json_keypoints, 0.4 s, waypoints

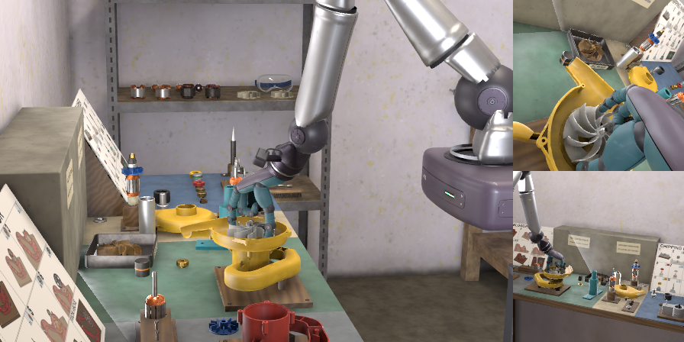R 436 -221 111, 4 0 -100, 65 -76 2, 52, tips 15 1 124, 15 93 125, 6 44 74, -10 40 63, -22 39 57. Base. Camera 684 1329 604, -16 -96 -23, -99 16 1
{"arm": {"points": [430.6, -221.9, 231.3, 412.0, -194.2, 110.6, 459.2, -248.6, 112.3], "thumb": [15.0, 1.2, 124.1], "index": [15.1, 93.0, 125.0], "middle": [6.4, 43.6, 73.5], "ring": [-9.7, 40.4, 63.4], "little": [-21.8, 39.3, 57.0]}, "base": [0.0, 0.0, 0.000]}

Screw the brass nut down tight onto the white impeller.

{"arm": {"points": [432.5, -223.8, 250.0, 413.9, -196.5, 129.3, 460.8, -250.1, 131.0], "thumb": [15.4, 1.0, 124.0], "index": [14.9, 92.5, 125.0], "middle": [6.4, 43.7, 74.0], "ring": [-9.7, 40.4, 65.7], "little": [-21.3, 39.3, 59.1]}, "base": [-0.1, 0.0, 0.000]}
